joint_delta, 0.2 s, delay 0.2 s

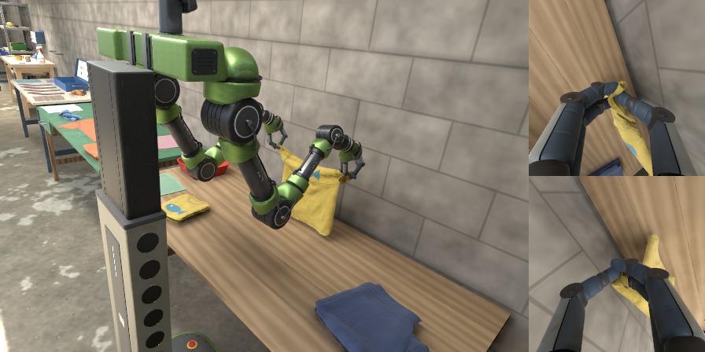R joints -4 23 112 -19 -74 -154, 685 -218 349, 41 0 -91, -83 40 -38, 0, tips 0 -4 141, 12 0 143, -12 8 145. L joints 3 23 112 19 -75 153, 681 215 346, 41 1 -91, 83 -43 36, 0, tips 0 5 142, 12 -5 144, -12 -5 144. Torso joints 701. Base. Camera -413 -913 850, 61 68 -39, 76 -64 7

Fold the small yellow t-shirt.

R500503502500495498500t500518489i500488493m500482491 L500505502499493502500t500481489i500515493m500515493 T543
